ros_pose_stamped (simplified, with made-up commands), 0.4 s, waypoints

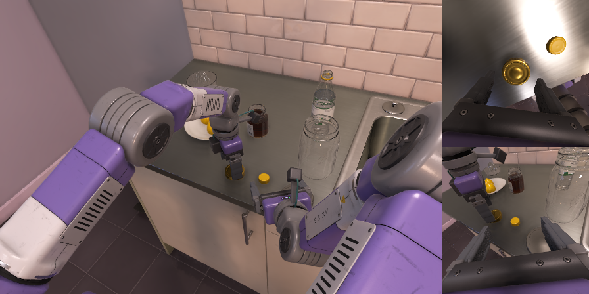R 509 -86 1004, 81 43 -41, 47 -88 0, 94. L 588 60 950, 0 0 -100, -75 -66 0, 77. Camera 59 -196 1594, 64 34 -69, 36 -93 -12
right_pose: {position: {x: 0.5089, y: -0.0863, z: 1.0039}, orientation: {x: -0.814, y: -0.204, z: -0.527, w: 0.131}}
right_gripper: {position: 0.0940}
left_pose: {position: {x: 0.5879, y: 0.0604, z: 0.9503}, orientation: {x: -0.910, y: 0.414, z: 0.001, w: 0.002}}
left_gripper: {position: 0.0770}

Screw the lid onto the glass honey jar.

right_pose: {position: {x: 0.5088, y: -0.0861, z: 1.0040}, orientation: {x: -0.814, y: -0.204, z: -0.527, w: 0.131}}
left_pose: {position: {x: 0.5942, y: 0.0545, z: 0.9258}, orientation: {x: -0.910, y: 0.414, z: 0.000, w: 0.002}}
